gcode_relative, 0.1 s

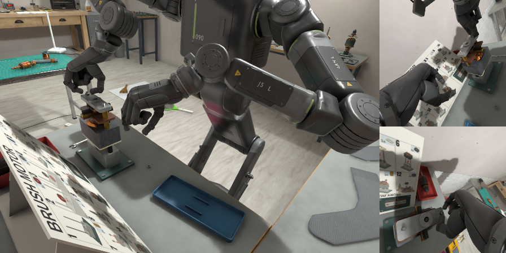R 445 -120 1024, 0 0 -100, 69 -73 0, 8, tips 17 30 107, 18 63 108, 7 43 68, -10 41 60, -22 40 54. L 438 104 1017, 25 -18 -95, -78 55 -31, 15, tips 15 -26 124, 15 -68 125, 7 -44 74, -10 -40 66, -21 -39 60. Base. Camera 694 490 1303, -64 -56 -52, -69 72 6

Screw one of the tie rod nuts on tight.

T1 G91 G1 X0.6 Y0.1 Z-0.1 A0.0 B0.0 C10.3 S7.7
T1 M100 (ring) 0.0 -0.5 1.1
T1 M100 (little) 0.1 -0.9 1.5
